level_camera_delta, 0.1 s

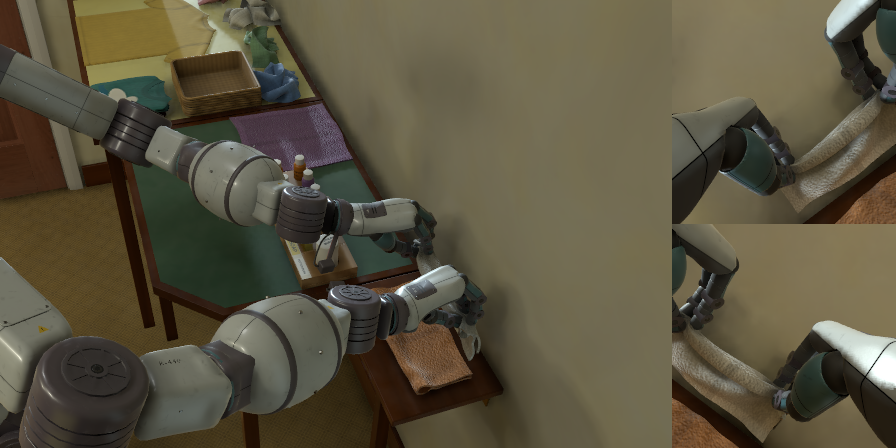R 247 981 839, 56 80 20, 70 -59 40, 1, tips 23 43 154, 31 66 156, 5 63 154. L 190 986 1006, 57 80 20, -79 60 -13, 2, tips 22 -44 154, 30 -67 156, 5 -66 156. Base. Camera 1134, 2 68 73, 100 -3 0

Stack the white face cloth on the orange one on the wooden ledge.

R505507500501500499499t500521493i498485494m501495498 L505507501500500500498t502479493i499514494m501508496 B500500500
